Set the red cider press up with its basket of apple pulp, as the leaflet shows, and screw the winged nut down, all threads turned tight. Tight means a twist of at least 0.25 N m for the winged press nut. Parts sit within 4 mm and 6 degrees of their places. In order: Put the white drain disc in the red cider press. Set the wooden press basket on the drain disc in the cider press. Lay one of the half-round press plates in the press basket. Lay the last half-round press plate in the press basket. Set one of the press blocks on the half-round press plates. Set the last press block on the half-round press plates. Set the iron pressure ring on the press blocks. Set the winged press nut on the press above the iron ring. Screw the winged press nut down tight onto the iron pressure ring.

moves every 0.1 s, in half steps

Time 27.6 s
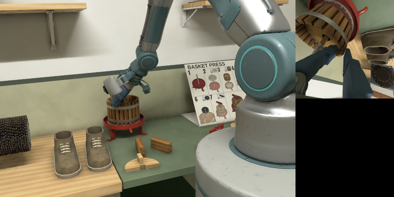C515 R463577520446576535459512410022e527451448

R522450482502506502500
R529466471498512498514
R537486464491524495500
R543500460485538491500
R545518448479550488500
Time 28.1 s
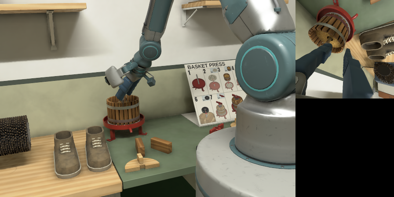C515 R470570514454579540445510417036e530443439

R544530430473558486500
R535538404466556485500
R524538385464552483500
R523540373460544484500
R526540371459540486500
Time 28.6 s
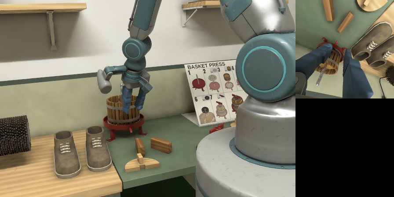C515 R478579491482593531414501449036e525439430

R531546379459534488500
R528552391461530488500
R524558413467522487500
R518556438475512488500
R515544463483506492500
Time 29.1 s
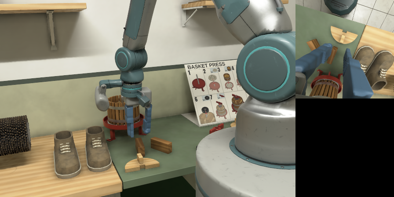C515 R484592467498600505404499471036e518443431

R510530479489502495500
R509516487
R505508491498500500500
hold
hold
